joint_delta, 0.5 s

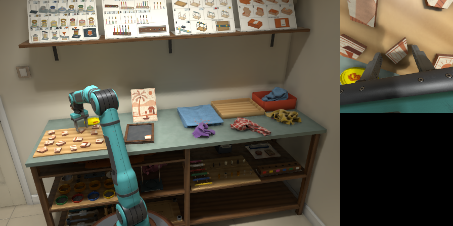R joints -63 13 96 0 70 -13, 383 638 40, 0 0 -100, -97 24 0, 64. Base. Camera -784 -725 905, 79 45 -42, 48 -88 -3

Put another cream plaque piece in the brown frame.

R500501508500490500500 B500500500
